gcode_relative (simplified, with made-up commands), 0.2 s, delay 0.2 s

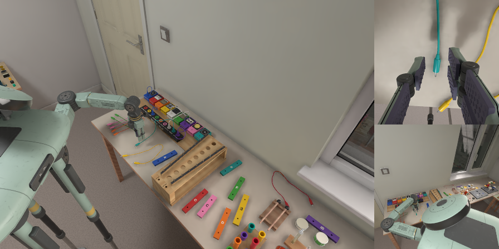R 559 -292 66, 0 0 -100, -64 -76 0, 31. Base. Camera -392 -653 1108, 71 5 -70, 7 -100 -1

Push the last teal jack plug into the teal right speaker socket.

G91 G1 X-2.5 Y1.4 Z-16.5 A0.0 B0.0 C-1.8 S22.3
